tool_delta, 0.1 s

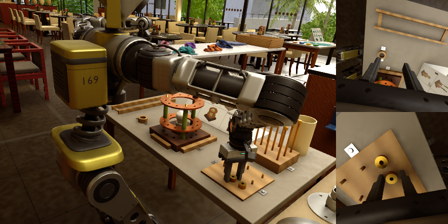R 252 516 717, 0 100 0, -95 0 -33, 36. L -101 295 1238, 1 100 0, 79 -1 62, 51. Base. Camera 1297, 3 38 92, 100 -7 0

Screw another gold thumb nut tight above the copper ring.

R500500500500500500464 L500500500 B500500500
